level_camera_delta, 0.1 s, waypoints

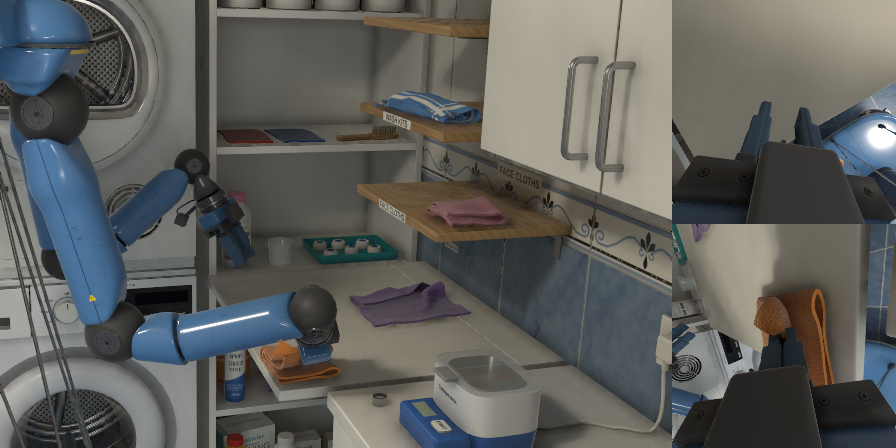R -25 636 1530, -3 64 77, 24 75 -62, 6. L -182 573 1911, 50 87 -3, -37 18 -91, 30. Base. Camera 677, 1 25 97, 100 -3 0

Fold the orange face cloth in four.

R501505497502500501499 L500500500500501500501 B500500500
